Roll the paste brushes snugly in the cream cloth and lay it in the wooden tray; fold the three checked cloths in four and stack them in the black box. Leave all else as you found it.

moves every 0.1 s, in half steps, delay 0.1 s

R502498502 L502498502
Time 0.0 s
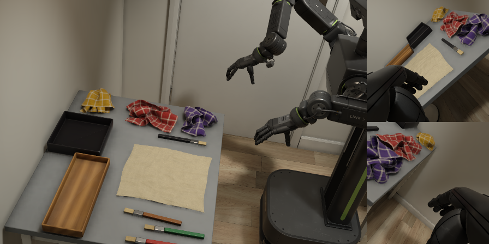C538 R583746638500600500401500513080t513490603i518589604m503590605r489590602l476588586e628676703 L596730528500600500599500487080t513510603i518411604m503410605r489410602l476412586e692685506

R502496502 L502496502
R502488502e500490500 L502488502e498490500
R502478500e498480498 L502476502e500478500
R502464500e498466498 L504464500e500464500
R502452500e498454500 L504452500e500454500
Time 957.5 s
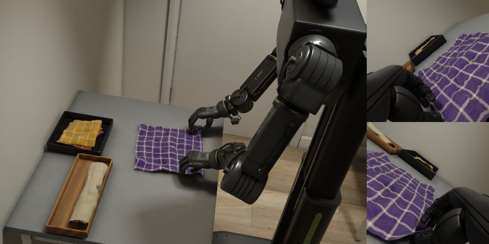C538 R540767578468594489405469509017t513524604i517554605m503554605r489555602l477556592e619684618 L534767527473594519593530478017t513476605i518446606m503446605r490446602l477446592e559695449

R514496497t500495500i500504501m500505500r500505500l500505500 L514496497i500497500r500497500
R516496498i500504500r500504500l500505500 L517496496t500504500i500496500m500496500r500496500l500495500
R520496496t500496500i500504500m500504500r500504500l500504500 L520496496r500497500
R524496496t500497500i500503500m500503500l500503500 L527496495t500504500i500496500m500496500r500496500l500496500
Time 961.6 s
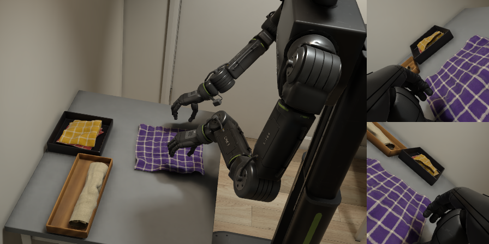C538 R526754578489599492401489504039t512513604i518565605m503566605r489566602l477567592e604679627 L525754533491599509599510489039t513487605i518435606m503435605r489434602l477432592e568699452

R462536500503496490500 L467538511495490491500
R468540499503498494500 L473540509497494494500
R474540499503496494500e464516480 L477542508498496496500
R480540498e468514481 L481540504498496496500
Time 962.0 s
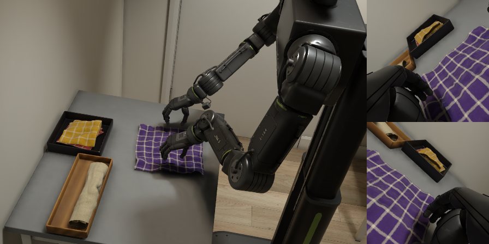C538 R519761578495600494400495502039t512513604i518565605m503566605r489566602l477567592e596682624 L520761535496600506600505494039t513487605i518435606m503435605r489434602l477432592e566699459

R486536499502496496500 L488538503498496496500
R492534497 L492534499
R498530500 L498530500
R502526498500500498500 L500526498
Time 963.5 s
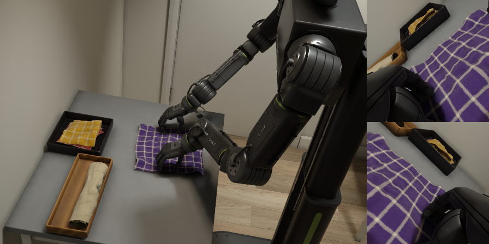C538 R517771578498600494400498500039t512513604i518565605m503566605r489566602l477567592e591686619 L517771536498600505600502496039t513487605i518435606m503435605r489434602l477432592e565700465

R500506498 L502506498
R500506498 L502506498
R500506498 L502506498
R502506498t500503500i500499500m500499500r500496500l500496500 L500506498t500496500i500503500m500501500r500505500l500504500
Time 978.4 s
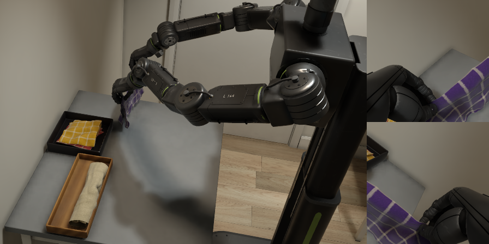C538 R481741625499600494402500520000t514539602i518549605m503546604r489544602l477545592e576678636 L473741583505598518596500472000t513463602i518452604m503452604r489455602l477453592e530681504

R524526500504500519500 L522526498510504517500e502524476
R533526495504500520500 L533526493510504519500e502534464
R539528492504500520500 L541528490510504519500
R545528492504500520500 L545528490510504519500
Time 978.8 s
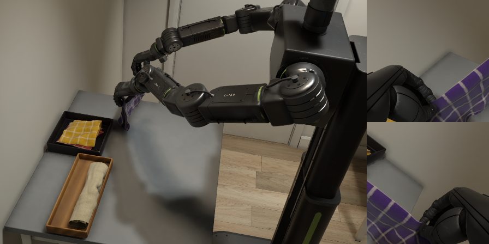C538 R483745627492600495402493520000t514539602i518549605m503546604r489544602l477545592e581680637 L474745585499598521595507471000t513463602i518452604m503452604r489455602l477453592e530684502

R549528493504500520500 L549528491510504517500
R549526491504500519500 L549526491508504517500
R537518492 L539518492507502513500
R523508494
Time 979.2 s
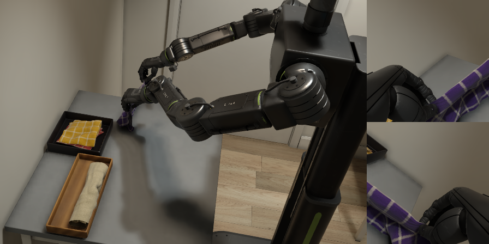C538 R490750626480598497404481519000t514539602i518549605m503546604r489544602l477545592e589683637 L481751584489596527593519469000t513463602i518452604m503452604r489455602l477453592e532690496

hold
hold
hold
hold
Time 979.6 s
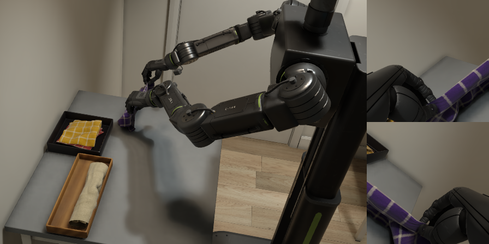C538 R492752626477597498404478519000t514539602i518549605m503546604r489544602l477545592e592684637 L484752583486595528592523469000t513463602i518452604m503452604r489455602l477453592e533693494

hold
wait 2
L502496496
hold
hold
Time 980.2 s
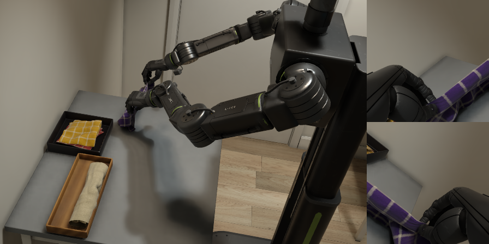C538 R492752626477597498404478519000t514539602i518549605m503546604r489544602l477545592e592684637 L484752583486595528592523469000t513463602i518452604m503452604r489455602l477453592e533693494

hold
R509486495 L511484495
R517472494500498502500 L519472494
R525464494 L527462493
R529462495500498500500 L531462491e486496479
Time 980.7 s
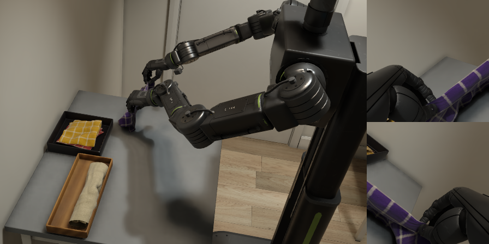C538 R493750626477597498404478519000t514539602i518549605m503546604r489544602l477545592e593683637 L485750583486595529592523469000t513463602i518452604m503452604r489455602l477453592e532693492

R531466493500498500500 L535466493
R533470493 L537472492
R539478492 L541478492
R545482492500498502500 L545482490
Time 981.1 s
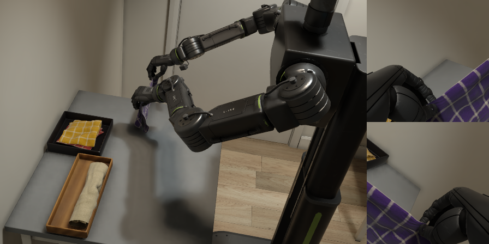C538 R497745625477597498404477518000t514539602i518549605m503546604r489544602l477545592e597679640 L489745582486595528592523469000t513463602i518452604m503452604r489455602l477453592e530693488

R553486491 L551486491502500502500
R557488492502500504500 L557488490
R559490490 L559490490502500504500e507512487
R557492490 L557492490
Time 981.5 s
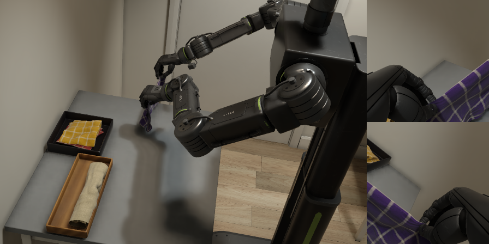C538 R504743624476597498404477517000t514539602i518549605m503546604r489544602l477545592e603674642 L496743581486595529592523469000t513463602i518452604m503452604r489455602l477453592e531695486

R551492491500500502500e525464511 L551492491
R545496490 L543496492502500502500
R535504493 L535504493500500500500
R527514495500500498500 L527516495500500498500
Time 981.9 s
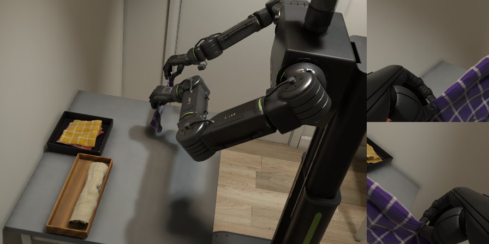C538 R513742623474597498405475518000t514539602i518549605m503546604r489544602l477545592e608669644 L505741580484594529592525470000t513463602i518452604m503452604r489455602l477453592e532696484

R520526496500500496500 L520526496498500496500
R515532495499500494500 L514532497499500494500
R506534497499500494500 L506534499499500494500
R498530498499500492500 L498530498497500492500
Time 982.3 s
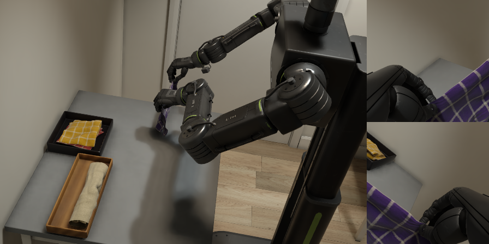C538 R516745622476597498404476518000t514539602i518549605m503546604r489544602l477545592e609669644 L509745579485595529592524469000t513463602i518452604m503452604r489455602l477453592e534698484

R490526501499500492500 L490526499497500492500
R482524502499500492500 L480524500497500492500
R472522501499500492500 L472522501499500492500
R466518501499498492500 L466520503499500494500
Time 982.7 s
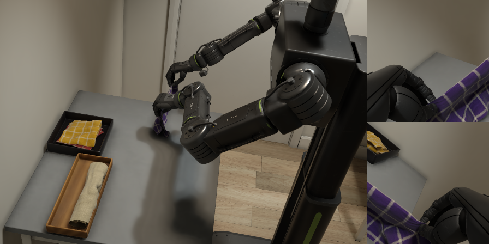C538 R515750623480598497404481518000t514539602i518549605m503546604r489544602l477545592e607673642 L508750580490596527593519469000t513463602i518452604m503452604r489455602l477453592e535699485

R474512501 L474512501
hold
L496500500500500498500
R500498498 L500498498
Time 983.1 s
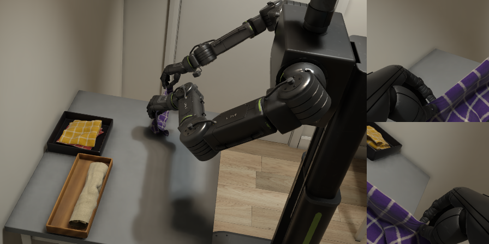C538 R511753623484599496403485517000t514539602i518549605m503546604r489544602l477545592e603676641 L503752580492596527594516469000t513463602i518452604m503452604r489455602l477453592e535698487

hold
hold
hold
hold
hold
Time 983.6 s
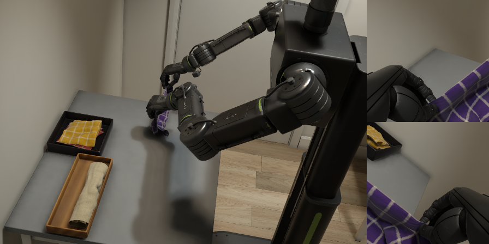C538 R511753623484599496403485517000t514539602i518549605m503546604r489544602l477545592e603676641 L503752580493596527594515469000t513463602i518452604m503452604r489455602l477453592e535698487

R502496498e500502504 Le492500501
Re499504506 Le488506501
Re499506508 Le486512499
Re499506510 L502496498e488520497
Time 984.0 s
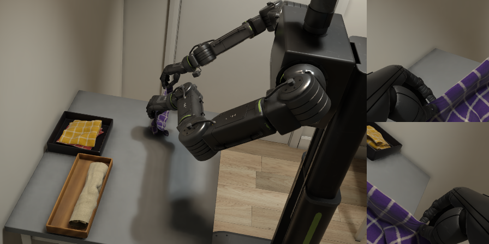C538 R511753623484599496403484517000t514539602i518549605m503546604r489544602l477545592e603676642 L503753580493596527594515469000t513463602i518452604m503452604r489455602l477453592e534698487

Re501508512 Le488524497
Re501510512 Le486530497
R502496498e501510514 Le484532496
Re501512514 Le484536496
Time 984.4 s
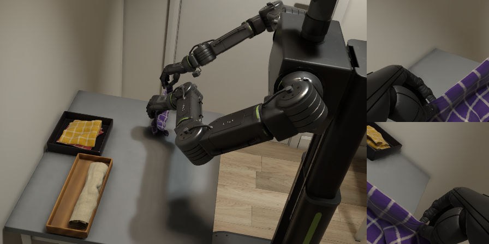C538 R511753623484599496403484517000t514539602i518549605m503546604r489544602l477545592e603677643 L503752580493596527594515469000t513463602i518452604m503452604r489455602l477453592e532702486

Re501512514 Le482536496
Re501512512 Le484538498
Re501512512 Le484538498
Re501512510 Le484538500
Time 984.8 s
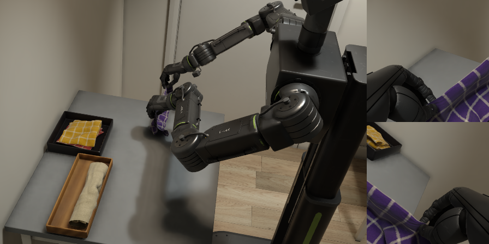C538 R511753623484599496403485517000t514539602i518549605m503546604r489544602l477545592e603679646 L503752580493596527594515469000t513463602i518452604m503452604r489455602l477453592e530708485

Re501514510 Le484538500
Re503514508 Le484538502
Re503514506 Le484538502
Re503514506 Le486536503
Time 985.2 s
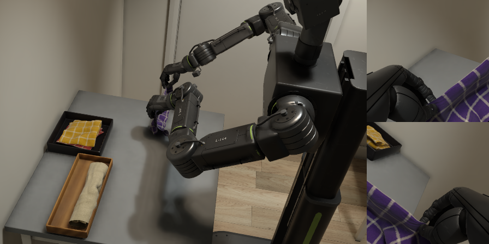C538 R511752623484599496403484517000t514539602i518549605m503546604r489544602l477545592e604681647 L503752580493596527594515469000t513463602i518452604m503452604r489455602l477453592e527714484

Re502514504 Le488532503
R502500498e502512502 Le490526503
Re502512502 L502500498e492522503
Re502510502 Le494518503
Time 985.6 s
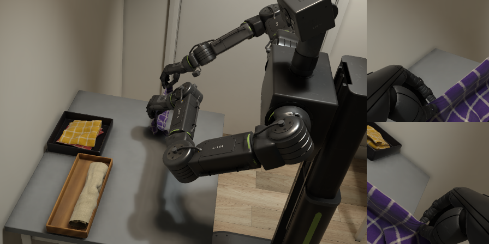C538 R511752623484599496403485517000t514539602i518549605m503546604r489544602l477545592e604683648 L503752580493596527594515469000t513463602i518452604m503452604r489455602l477453592e525719485

hold
R502500498
hold
hold
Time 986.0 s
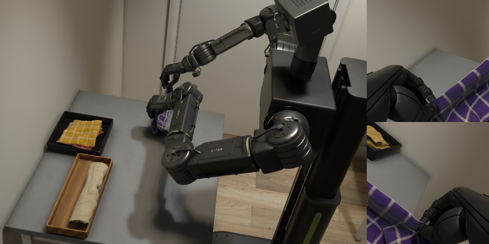C538 R511753623484599496403485517000t514539602i518549605m503546604r489544602l477545592e604683648 L503752580493596527594515469000t513463602i518452604m503452604r489455602l477453592e524721485

R490508499500502498500 L490510499498500498500e492492503
R480516500499502494500 L478518500499500494500e485480505
R472522501499502492500 L468524503499500492500e479468506
R468524503497500490500 L466524503499500490500e479464506
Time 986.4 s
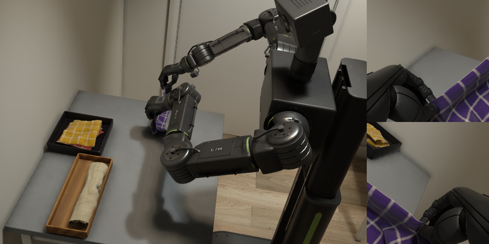C538 R509754623485599496403486518000t514539602i518549605m503546604r489544602l477545592e604687648 L501754581495596526594514469000t513463602i518452604m503452604r489455602l477453592e523720485

R468524503497500490500e473562489 L466524503497500490500e487472509
R468522501497500490500e469556489 L466524503497500490500e493482509
R470522501499500490500 L468524503497502490500
R468522501499500490500 L468522501499500490500
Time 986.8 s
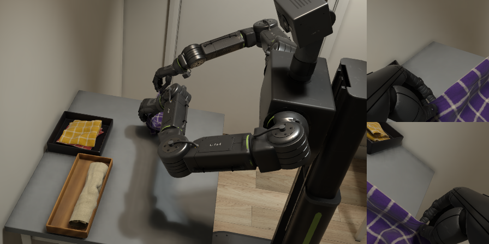C538 R504758624491599494402492518000t514539602i518549605m503546604r489544602l477545592e600697647 L496758581500597524595508469000t513463602i518452604m503452604r489455602l477453592e521716486

R470520501499500490500 L468520501499500490500
R470520501499500490500 L470520501499500490500
R470520501499500490500 L470520501499500490500
R470520501499500492500 L472520501499500490500
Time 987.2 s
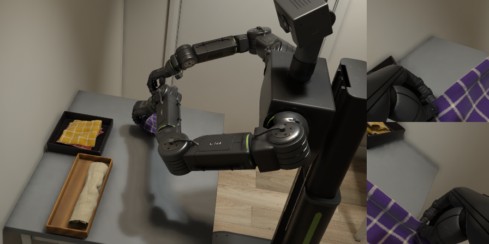C538 R499762625497600493402498518000t514539602i518549605m503546604r489544602l477545592e595704644 L491762582506597524595502468000t513463602i518452604m503452604r489455602l477453592e521715488

R472520501499500492500 L472520503499500492500
R474520501499500490500 L472520501499500492500
R472518503499500490500 L472518501497500492500
R474518501499500490500 L474518501497500490500
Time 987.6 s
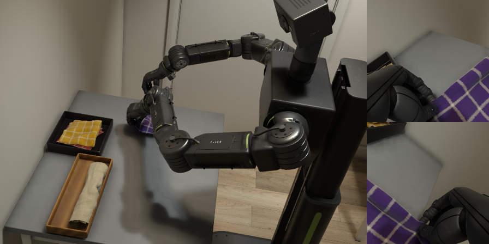C538 R494765625503600492402504518000t514539602i518549605m503546604r489544602l477545592e590710642 L486765582511597523595496468000t513463602i518452604m503452604r489455602l477453592e522715490

R472516501499500492500 L474518501497500490500e505486529
R476514502499500492500 L476516502499500490500i499509497e505484529
R482510500499500494500 L482510500e504488520
Lr500501500e503492514
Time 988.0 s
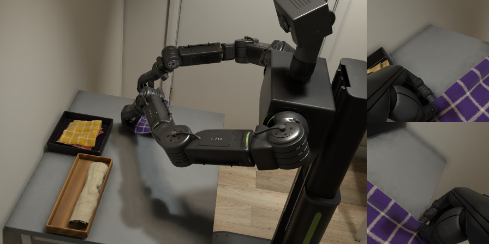C538 R490768626507599491402509518000t514539602i518549605m503546604r489544602l477545592e584713639 L482768583516596521594491468000t513463602i518452604m503452604r489455602l477453592e522713494

Lt502486494l499501500
hold
Lm501504499l500501500
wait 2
Rt500508497i499492498m500499500r500501500l500501500 Lt501491496i500507498m500503499r500499500l500499500
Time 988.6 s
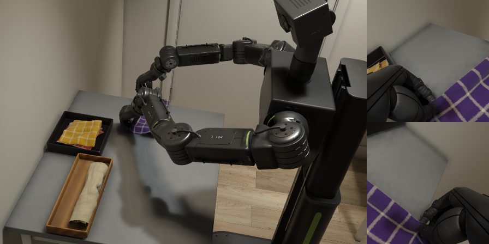C538 R489769626509599491402510518000t514539602i518549605m503546604r489544602l477545592e582714638 L481769583518596521594490468000t513463602i517452605m504452605r489456602l477454592e522712496

R500498498t499497501i500498500m500503501r500505500l500505500 L500498498t500502500i500501500m499499500r500495500l500495500
R498498498t499489502i500502500m500505501r500508500l500506500 L498496498t499509502i500497501m499497501r500493500
R496496498t499489502i500501500m500505501r500506500 L496496500t499509502m500496501l500495500
R494496499t499487502i500506500m500506501r500507500l500506500 L494496499t499511502i500494501m500494501r500494500l500494500
R492494499t500495501i500503500m500503501r500503500l500504500 L492494499t500504501i500498500m500498500r500498500l500496500
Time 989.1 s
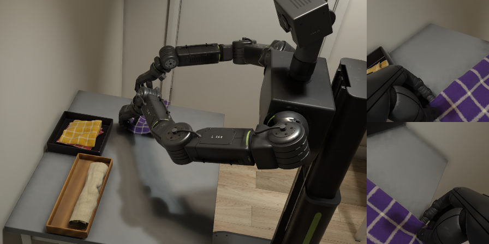C538 R489769626509599491402510518007t513531604i518550605m503550605r489550602l477551592e582714638 L480769583518596521594490468007t513470604i517450605m503450605r489449602l477449592e523712496

R488492501t500496500i500504500m500504500r500504500l500505500 L490492499t500504500i500496500m500497500r500496500l500495500
R484490500i500502500m500502500r500502500 L484490498t500501500i500499500m500499500r500499500l500498500
R482486500t500497500i500503500m500503500r500503500l500503500 L482486500t500503500i500497500m500497500r500497500l500497500
R482480500 L484480500t500502500i500499500m500499500
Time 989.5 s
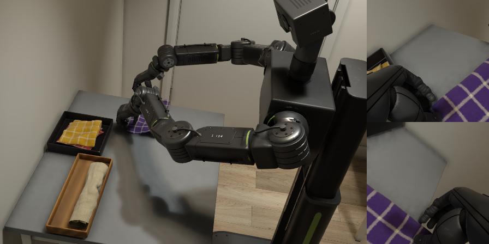C538 R487768626509599491402510518018t513524604i518555605m503555605r489555602l477556592e580715637 L478768583518596521594490468017t512476605i517446606m503446606r489445602l477444592e523711497

R488468499l500502500 L490468499t500502500i500498500m500498500r500498500
R494456499t500499500i500501500m500501500 L494456497l500499500e488474499
R500444498 L498446498r500499500e484468494
R502438498t500498500i500502500m500502500r500502500l500502500 L502438498500500502500t500502500i500499500m500499500r500498500l500498500
